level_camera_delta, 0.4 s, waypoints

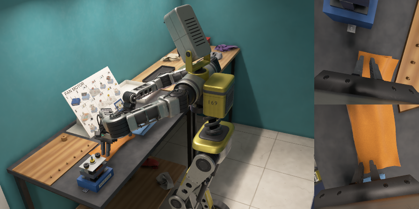R -224 942 1428, -13 97 -22, -87 0 49, 18. L -326 943 1258, -12 97 -22, -87 0 49, 18. Base. Camera 970, -3 47 88, 100 7 0

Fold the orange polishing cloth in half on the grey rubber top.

R467492515501500501500 L472492518501501501500 B500500500
